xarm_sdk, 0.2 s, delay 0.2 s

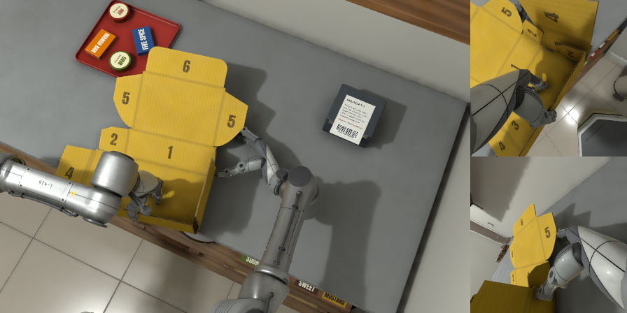R 749 -199 56, -29 94 -18, 94 25 -25, 104, tips 9 -6 133, 27 136 123, 6 141 128, -14 136 122. L 533 -80 50, -49 11 -87, -85 18 50, 67, tips 16 -35 133, 25 -113 135, 6 -122 132, -11 -113 131. Base. Camera 327 -431 1253, 33 16 -93, 42 -91 -1
right.set_servo_cartesian([749.2, -198.6, 56.4, -125.5, -72.4, 51.6])
right.set_gripper_position(850)
right.move_thumb(9.4, -5.9, 133.1)
right.move_index(26.7, 135.8, 122.9)
right.move_middle(5.6, 140.9, 128.2)
right.move_ring(-14.4, 136.4, 122.0)
left.set_servo_cartesian([532.7, -80.3, 50.2, 150.1, 0.4, -102.2])
left.set_gripper_position(549)
left.move_thumb(16.1, -34.6, 132.6)
left.move_index(25.0, -113.1, 134.6)
left.move_middle(6.4, -122.4, 131.9)
left.move_ring(-11.4, -113.1, 131.4)
base.move(0.0, 0.0, 0.0)

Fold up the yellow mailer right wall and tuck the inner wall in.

right.set_servo_cartesian([750.0, -194.5, 54.5, -126.7, -72.2, 55.7])
right.move_thumb(9.3, -5.8, 133.1)
right.move_index(27.6, 138.2, 120.7)
right.move_middle(5.6, 140.6, 128.4)
right.move_ring(-14.7, 135.6, 122.2)
left.set_servo_cartesian([529.5, -78.0, 36.3, 146.0, 0.0, -102.4])
left.set_gripper_position(551)
left.move_thumb(16.9, -42.1, 130.6)
left.move_index(25.5, -113.5, 134.7)
left.move_middle(8.8, -136.6, 129.4)
left.move_ring(-11.3, -113.3, 131.3)
